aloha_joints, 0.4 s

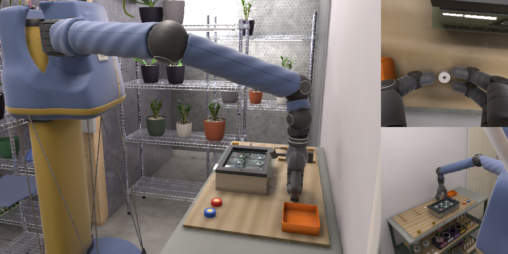R joints 91 30 -116 60 -68 13 35, 963 -366 19, 0 0 -100, 6 100 0, 29, tips 0 -28 159, 15 22 160, -15 25 161. Torso joints 751. Base. Camera 870 -1510 551, -21 94 -26, 98 22 -1
[1.588, 0.527, -2.029, 1.040, -1.183, 0.227, 0.612, 0.19, 0.000, -0.028, 0.159, 0.015, 0.022, 0.160, -0.015, 0.025, 0.161, 0.751, 0.000, 0.000, 0.000]

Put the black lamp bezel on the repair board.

[1.590, 0.528, -2.028, 1.041, -1.184, 0.228, 0.612, 0.22, 0.000, -0.029, 0.159, 0.015, 0.028, 0.160, -0.015, 0.028, 0.161, 0.751, 0.000, 0.000, 0.000]
